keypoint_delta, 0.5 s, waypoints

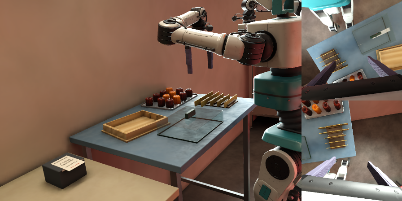R 509 252 1576, 0 100 0, 81 0 58, 128. L 219 271 1415, 0 100 0, -81 0 -59, 128. Base. Camera 508, -3 28 96, 99 10 0

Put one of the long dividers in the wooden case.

R499500500500500499500499499 L498500499501500501501499501 B538498430
